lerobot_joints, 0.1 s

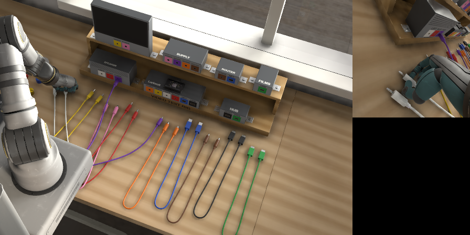R joints -40 47 -6 112 -54 30 147, 422 151 779, 1 19 -98, 49 -85 -16, 0, tips 15 29 90, 16 47 92, 6 37 57. Torso joints 580. Base. Camera -400 -547 2160, 53 19 -83, 39 -92 4
{"j1.pos": -39.7, "j2.pos": 46.8, "j3.pos": -6.2, "j4.pos": 112.1, "j5.pos": -54.0, "j6.pos": 30.0, "j7.pos": 147.4, "grip.pos": 0, "thumb_x.pos": 15.3, "thumb_y.pos": 28.7, "thumb_z.pos": 89.8, "index_x.pos": 15.8, "index_y.pos": 46.5, "index_z.pos": 91.6, "middle_x.pos": 5.6, "middle_y.pos": 36.7, "middle_z.pos": 56.8, "t1.pos": 579.7, "forward.pos": 0.0, "left.pos": 0.0, "turn_left.pos": 0.0}

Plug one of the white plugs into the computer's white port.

{"j1.pos": -39.7, "j2.pos": 46.8, "j3.pos": -6.2, "j4.pos": 112.1, "j5.pos": -54.0, "j6.pos": 30.0, "j7.pos": 147.4, "grip.pos": 0, "thumb_x.pos": 16.9, "thumb_y.pos": 45.9, "thumb_z.pos": 79.3, "index_x.pos": 19.7, "index_y.pos": 28.8, "index_z.pos": 79.1, "middle_x.pos": 5.5, "middle_y.pos": 36.7, "middle_z.pos": 55.7, "t1.pos": 579.7, "forward.pos": 0.1, "left.pos": 0.0, "turn_left.pos": 0.0}
